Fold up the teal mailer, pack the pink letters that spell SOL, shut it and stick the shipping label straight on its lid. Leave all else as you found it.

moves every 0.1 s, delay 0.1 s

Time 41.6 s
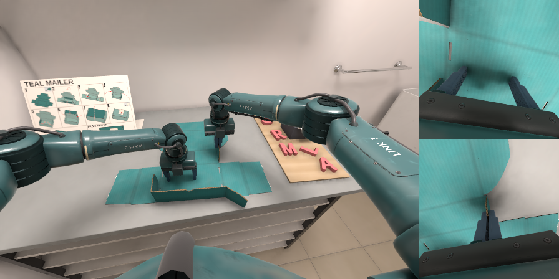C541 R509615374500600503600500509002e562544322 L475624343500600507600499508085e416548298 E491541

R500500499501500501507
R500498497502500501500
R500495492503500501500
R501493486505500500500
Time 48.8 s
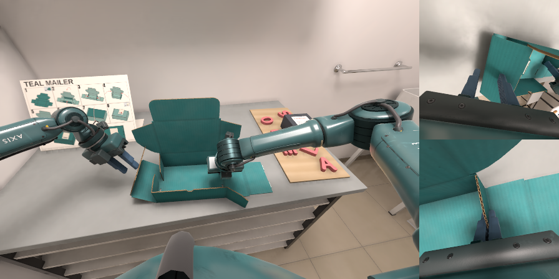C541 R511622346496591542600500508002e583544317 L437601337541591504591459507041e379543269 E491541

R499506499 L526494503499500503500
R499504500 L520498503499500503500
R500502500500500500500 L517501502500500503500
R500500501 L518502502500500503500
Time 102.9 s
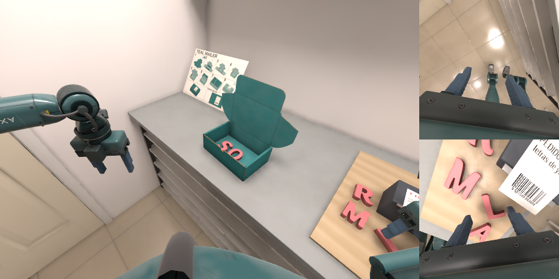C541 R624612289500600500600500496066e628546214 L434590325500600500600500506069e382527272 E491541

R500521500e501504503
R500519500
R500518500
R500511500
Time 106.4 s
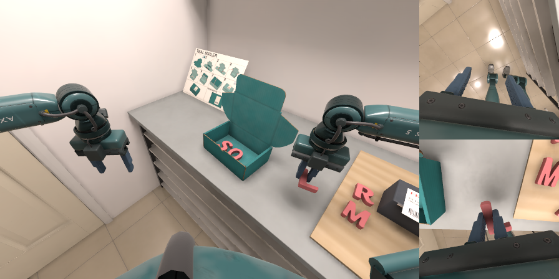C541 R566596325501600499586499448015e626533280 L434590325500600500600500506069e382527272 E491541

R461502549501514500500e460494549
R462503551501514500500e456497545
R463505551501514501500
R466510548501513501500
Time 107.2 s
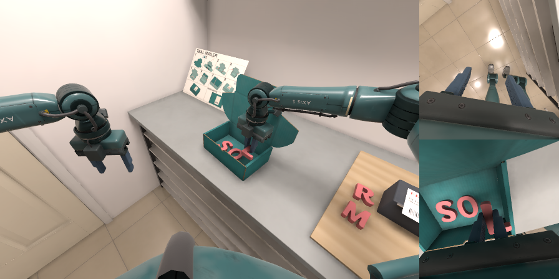C541 R537607360501600499563499423015e593534313 L434590325500600500600500506069e382527272 E491541

R499532504
R500522502
R500517501
R500515500500500500510
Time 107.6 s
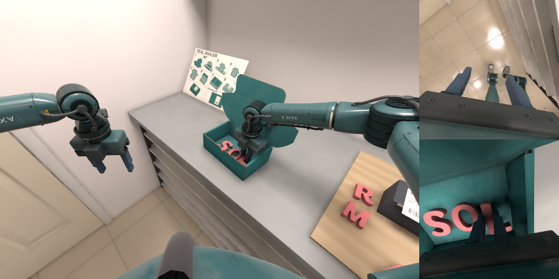C541 R536622361500600500564500423015e589542314 L434590325500600500600500506069e382527272 E491541

R500508500
hold
hold
hold
hold
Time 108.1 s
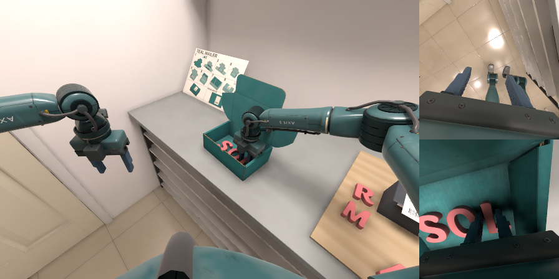C541 R536625361500600500564500423025e589543314 L434590325500600500600500506069e382527272 E491541

hold
R500481500 L500498501500497499465
R500461500e507478498 L501497501499494498500
R500453500 L501496501499494497500
R498456498 L501496501499494497500
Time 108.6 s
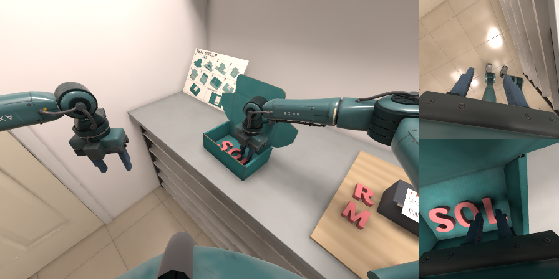C541 R536614362500600500564500423025e590539314 L434589326502600500599498512054e382527272 E491541

R490460492 L500497501499493497500
R481466484 L500497501499493497500
R469476475 L500497501499494497500
R463486469500501500509 L501496502499494498500
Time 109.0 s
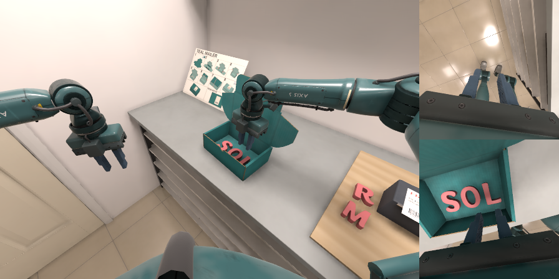C541 R530597357500600500563500423025e591531313 L434587326507600499597493522034e381527271 E491541

R470490467499507502500 L501496502498494498500
R481491469498514504500e503494498 L501496502498494497500
R493493476498524507500e513495493 L501496501499493497500
R502495484496532509500 L501497501499493497500
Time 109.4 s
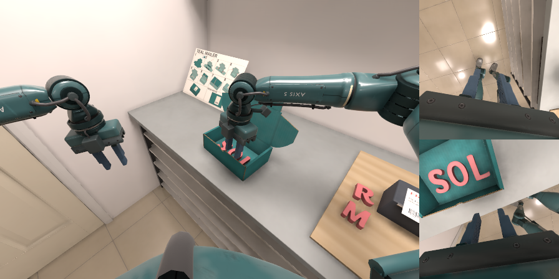C541 R519592342494600499545502411034e591527313 L435585327512599497594489533034e381527270 E491541

R507495486494536509500 L501497501498494498500
R510495487493536509500 L501496502498494498500
R512496487492535509500 L501496502498494497500
R512496486491535509500 L500496501498493497500
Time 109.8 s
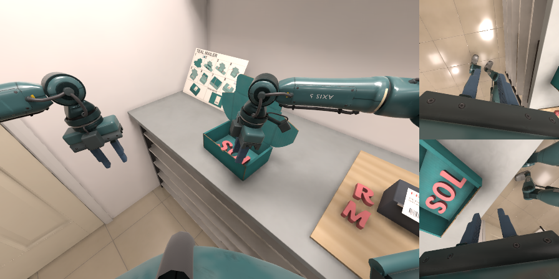C541 R522590336481598497499496400034e600528308 L435584328516599496590487541034e381527270 E491541

R512495486489535509500 L500497501499493498500
R513494487488534508500e524500478 L501497501499494498500
R513495487487533508500 L501496502498494497500
R512495487485533508500 L500496502497494497500
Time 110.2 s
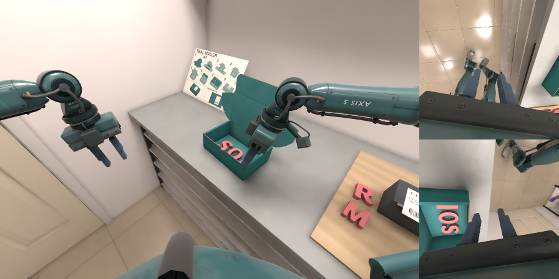C541 R529587330464593495445474420034e614530296 L435582328521598495585484551034e380527270 E491541

R513495486483533507500 L501497501497494498500
R512495486483532507500 L501497501498494498500
R512495486482532507500 L500496501498493498500
R512495487481531507500 L500496501498493498500
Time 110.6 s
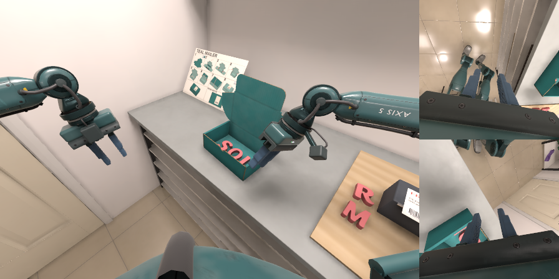C541 R534586324452588492421454459034e621532288 L435581329525597494579484558034e380527270 E491541

R513495487479530507500 L501496502498494497500
R513495487478529507500 L501497502498494497500
R513495486477528506500 L501497501497494498500
R512495486476527506500 L501496501497494498500
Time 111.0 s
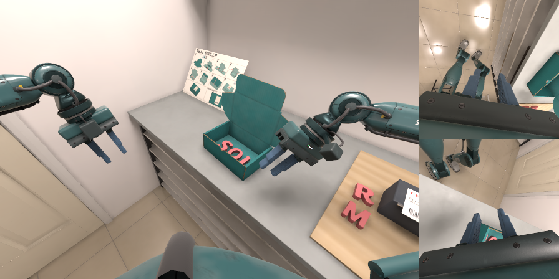C541 R540583318438578490422441522034e629535272 L436579329530595492572483567034e380527270 E491541

R512495487475527506500 L501496502497494498500
R513495487474526506500 L500497502497494498500
R513495486473524506500 L500497501497494498500
R512495486472523506500 L501496501497494498500
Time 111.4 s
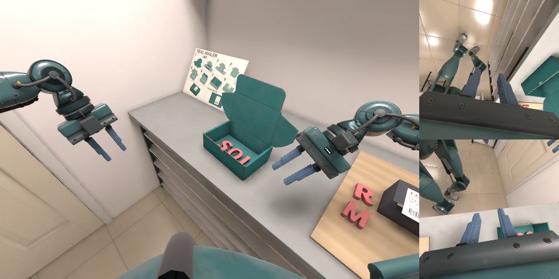C541 R545581313428569489443451566034e632536263 L436577330533594491565484574034e380527270 E491541

R512495486472522506500 L501496501497494498500
R512495488473520505500 L501497501498494498500
R507497493483512503500 L500498501499497498500
R502499498 L499500500499499499500
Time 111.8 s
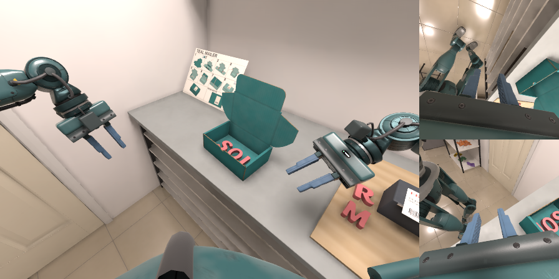C541 R551579307420558488472481594034e634537251 L436576331537592491558485580034e380527270 E491541

R500500500499500500500
L500500500
hold
B501502497
B502505493
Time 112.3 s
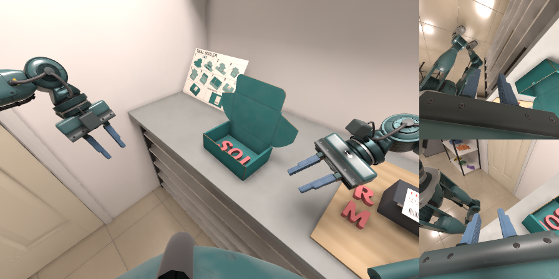C541 R551578307419557487473483595034e634537250 L436576331537592490558485580034e380528270 E491541

B503508488
B505511483
B506515478
B507518473
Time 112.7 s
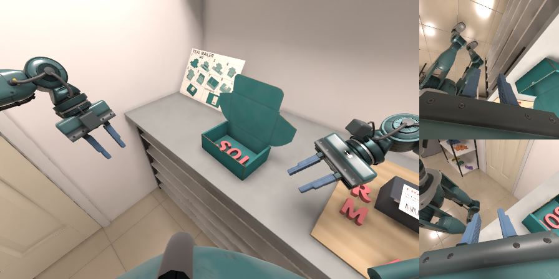C541 R551578307419557487473483595034e634537250 L436576331537592490558485580034e380528270 E491541

B509520469
B510522465
B511525461
B512528457
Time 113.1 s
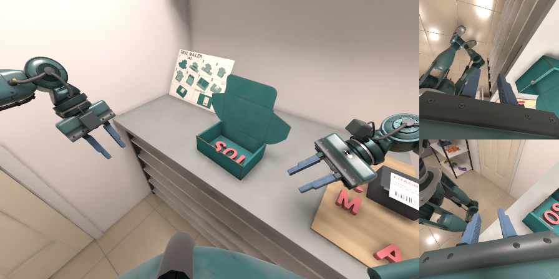C541 R551579307419557487473483595034e634537250 L436576331537592490558485580034e380528270 E491541

B513530454
B514532451
B515533449
B516535446
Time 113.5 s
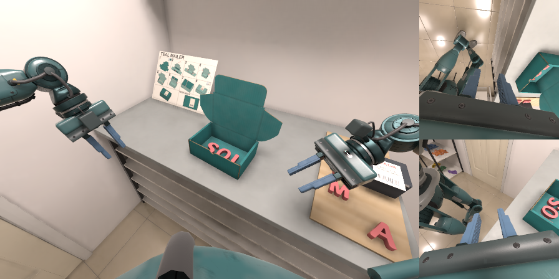C541 R551578307419557487473483595034e634537250 L436576331537592490558485580034e380528270 E491541

B517536444
B517536443
B517537442
B517537442
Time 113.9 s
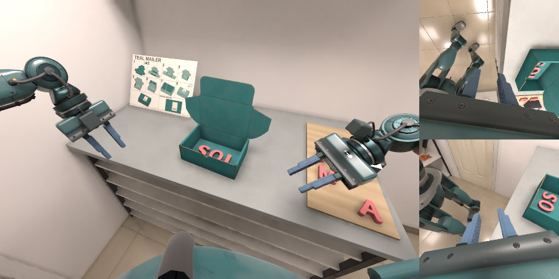C541 R551578307419557487473483595034e634537250 L436576331537592490558485580034e380528270 E491541

B517537442
B517537443
B517537444
B517536444
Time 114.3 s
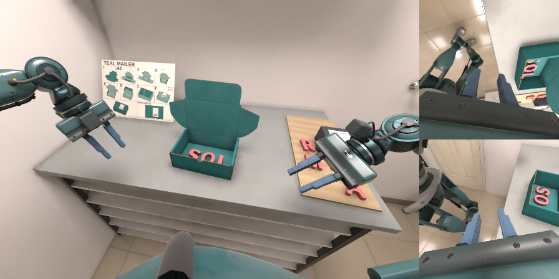C541 R551578307419557487473483595034e634537250 L436576331537592490558485580034e380528270 E491541

B516534446
B515533448
B514532451
B513530454
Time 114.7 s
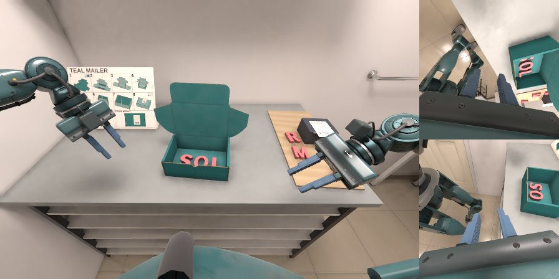C541 R551579307419557487473483595034e634537250 L436576331537592490558485580034e380528270 E491541

B512528458
B511525461
B510523464
B509520469
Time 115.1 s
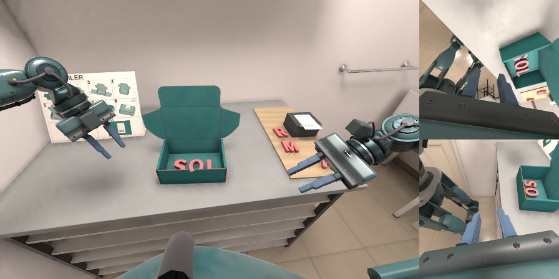C541 R551578307419557487473483595034e633537249 L436576331537592490558485580034e380528272 E491541

B507518473
B506515477
B505512482
B504508487
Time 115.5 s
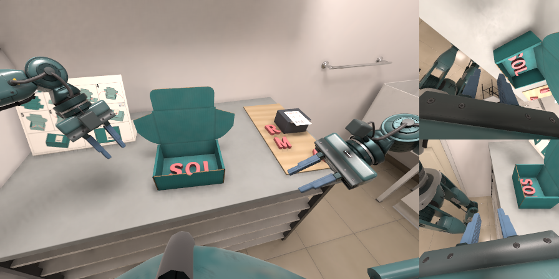C541 R551578307419557487473483595034e634537250 L436576331537592490558485580034e380528270 E491541

B502505492
L501500500
hold
hold
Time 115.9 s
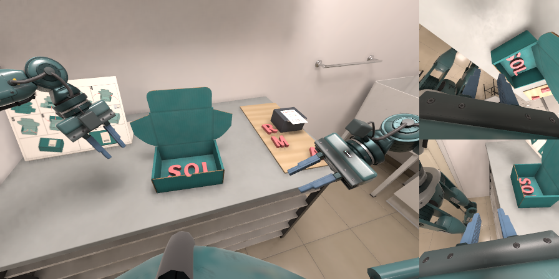C541 R551578307419557487473483595034e634537250 L436576331537592490558485580034e380528270 E491541

hold
hold
R489494521497500505500 L498499511499492497500
R479487542495501510500 L495498523497484494500
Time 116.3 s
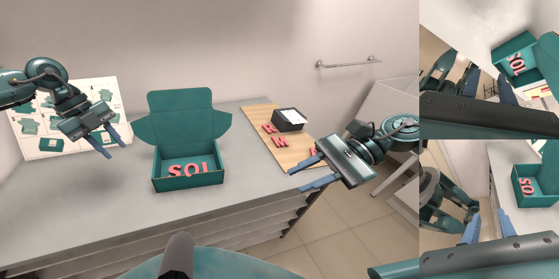C541 R549577311417555486474484595034e634537256 L436575333540592492554484583034e380528271 E491541

R474486549494501511500 L494499528496481493500
R474485548494501511500 L495498527496481494500
R475484548494502512500 L495497526495481493500
R475485548494502512500 L494498526495482492500
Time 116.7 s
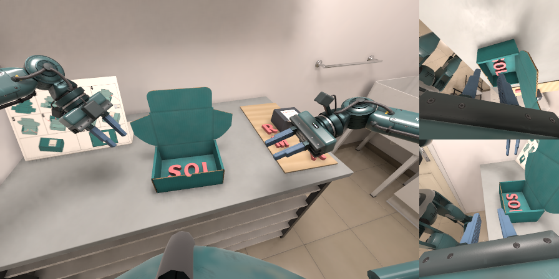C541 R539572329410541483477488596034e629537273 L434574343549587498530486594034e382529273 E491541

R474486549494502511500e473503546 L495499526495482492500
R475485549494502511500e470503543 L496499525494482492500
R475484549494501512500 L497499524493483492500
R475485548494501512500 L497501523494484492500
